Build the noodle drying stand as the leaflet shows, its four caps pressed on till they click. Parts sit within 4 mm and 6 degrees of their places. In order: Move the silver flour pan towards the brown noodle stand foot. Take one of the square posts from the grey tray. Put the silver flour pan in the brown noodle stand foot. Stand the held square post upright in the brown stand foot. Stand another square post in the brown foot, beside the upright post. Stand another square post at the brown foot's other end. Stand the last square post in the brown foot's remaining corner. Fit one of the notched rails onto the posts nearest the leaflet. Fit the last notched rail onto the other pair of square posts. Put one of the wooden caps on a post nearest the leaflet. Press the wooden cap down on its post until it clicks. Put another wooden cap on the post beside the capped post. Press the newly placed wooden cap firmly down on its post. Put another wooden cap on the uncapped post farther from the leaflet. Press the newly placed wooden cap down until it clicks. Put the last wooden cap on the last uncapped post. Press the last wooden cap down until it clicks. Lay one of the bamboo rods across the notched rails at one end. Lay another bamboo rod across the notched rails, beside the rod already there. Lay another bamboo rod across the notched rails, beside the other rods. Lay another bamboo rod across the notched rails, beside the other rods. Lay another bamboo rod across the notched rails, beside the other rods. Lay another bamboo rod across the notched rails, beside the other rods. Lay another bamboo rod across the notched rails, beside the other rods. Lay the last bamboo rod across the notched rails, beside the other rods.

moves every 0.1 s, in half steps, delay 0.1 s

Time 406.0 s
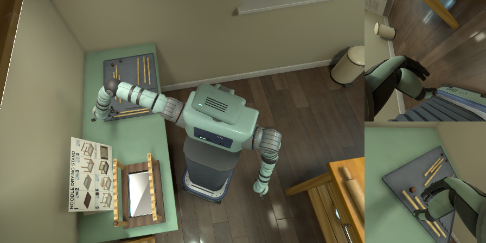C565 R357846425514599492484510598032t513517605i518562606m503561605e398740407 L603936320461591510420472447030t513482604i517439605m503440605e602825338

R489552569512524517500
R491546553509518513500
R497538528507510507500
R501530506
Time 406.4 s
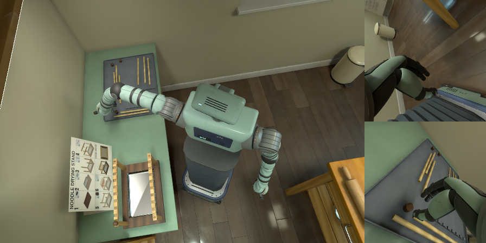C565 R354858442502600499502501600032t513517605i518562606m503561605e399756412 L603936320461591510420472447030t513482604i517439605m503440605e602825338

R502516496
R501504494
hold
hold
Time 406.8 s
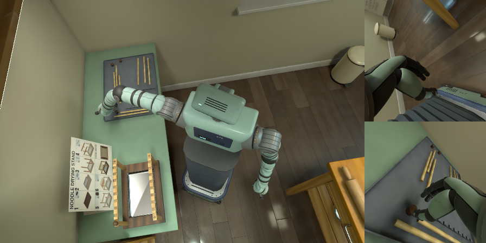C565 R354862443500600500504500600032t513517605i518562606m503561605e400762412 L603936320461591510420472447030t513482604i517439605m503440605e602825338

hold
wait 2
R502496496
hold
R500496498500500502500
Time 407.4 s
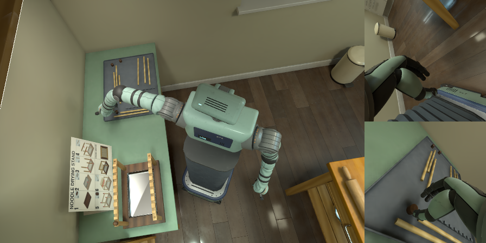C565 R354863443500600500504500600032t513517605i518562606m503561605e400762412 L603936320461591510420472447030t513482604i517439605m503440605e602825338

hold
R502496498
R502502498
R502510498
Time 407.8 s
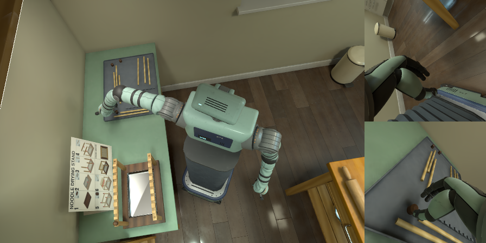C565 R353863443499600500504500600032t513517605i518562606m503561605e400761412 L603936320461591510420472447030t513482604i517439605m503440605e602825338

R502518498
R502526498
R502526498498498500500
R502522498
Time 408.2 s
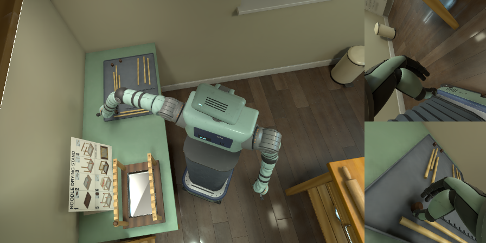C565 R354868442500600500503500600032t513517605i518562606m503561605e401767412 L603936320461591510420472447030t513482604i517439605m503440605e602825338

R504512498
R502502498
hold
hold
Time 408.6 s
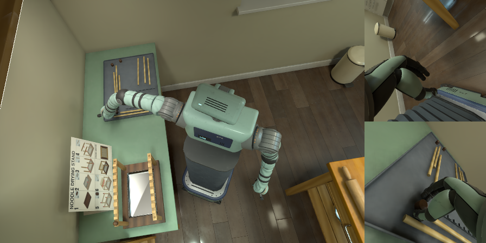C565 R354871442500600499503501600032t513517605i518562606m503561605e402771412 L603936320461591510420472447030t513482604i517439605m503440605e602825338

Rt501507500i500494500m500495500
Ri500488500m500490500
Ri500488500
hold
Ri500495499
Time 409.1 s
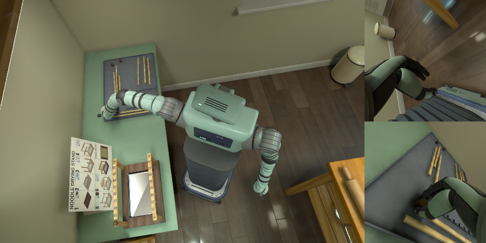C565 R354871442500600499503501600018t514523605i518552606m503553606e402771412 L603936320461591510420472447030t513482604i517439605m503440605e602825338

Rt500503499i500495498m501497499
Rt500505499i499495498m501496499
Rt500506499i499495498m501496498
Rt500508498
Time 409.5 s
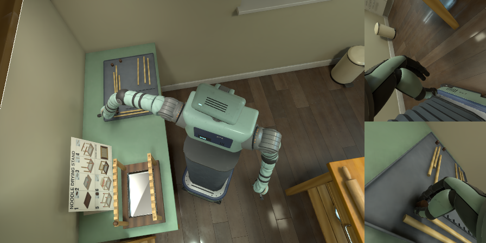C565 R354871442500600499503501600015t514522605i518548605m504551605e402771412 L603936320461591510420472447030t513482604i517439605m503440605e602825338

Rt500509498i500497499m500497498
Rt500511497i500498499m500498498
hold
hold
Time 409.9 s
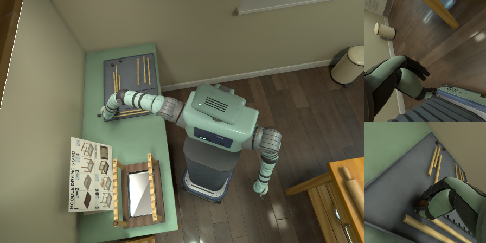C565 R354871442500600499503501600014t514523605i518548605m504551605e402771412 L603936320461591510420472447030t513482604i517439605m503440605e602825338

R502492498
R502488500
R502476500
R500462498
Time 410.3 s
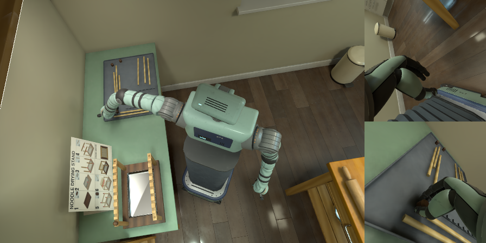C565 R354870442500600499503501600014t514524604i518549605m504552605e401770412 L603936320461591510420472447030t513482604i517439605m503440605e602825338

R502452498
R502448498
R502466498
R502486500
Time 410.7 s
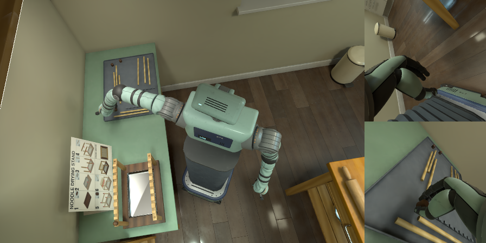C565 R354861442499600499503501600014t514525604i518549605m504552605e400759412 L603936320461591510420472447030t513482604i517439605m503440605e602825338

hold
R500496498
R501494494
R512482475497494494500
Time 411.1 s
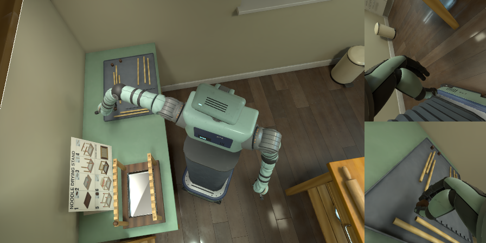C565 R354860442500600499503501600014t514525604i518549605m504552605e400758412 L603936320461592510420472447030t513482604i517439605m503440605e602825338

R523468451494488484500
R533458430492484479500
R540452416489480475500
R543450405487474473500
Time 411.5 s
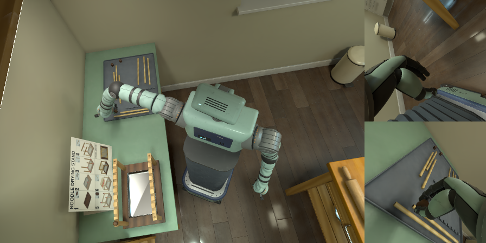C565 R358854433509600496495505600014t514525604i518549605m504552605e399749410 L603936320461592510420472447030t513482604i517439605m503440605e602825338

R544450401485472473500
R546452399485470473500
R548454399487468475500
R548456397486468477500
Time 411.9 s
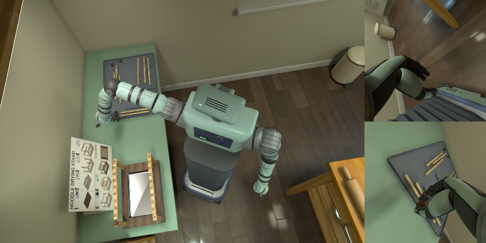C565 R368844412529595491476517596014t514525604i518549605m504552605e399735405 L603936320461591510420472447030t513482604i517439605m503440605e602825338

R548456395486466477500
R550458395486464479500
R550460395484462481500
R550460395484460483500
